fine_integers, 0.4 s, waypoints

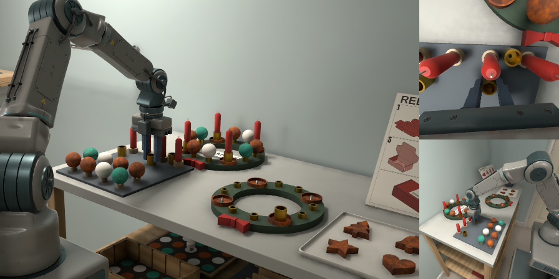R 586 131 34, 1 0 -100, 8 -100 0, 26. Base. Camera -449 -787 491, 79 55 -28, 58 -82 3
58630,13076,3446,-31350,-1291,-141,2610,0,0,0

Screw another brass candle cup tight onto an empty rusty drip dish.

58485,8079,6446,-31116,-4129,-165,2023,6,0,-1
